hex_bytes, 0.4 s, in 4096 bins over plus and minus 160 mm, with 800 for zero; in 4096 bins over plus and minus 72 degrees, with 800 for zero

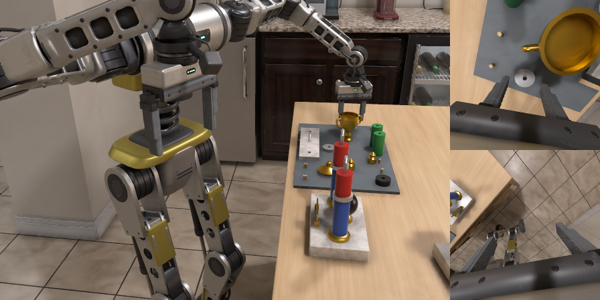R -73 302 676, 0 100 0, -65 0 -76, 110. L 410 613 1475, 0 100 1, -100 0 1, 58. Camera 668, -1 44 90, 100 3 0

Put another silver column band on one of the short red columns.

80080080080080080000080B7F493E7F480C7F2798
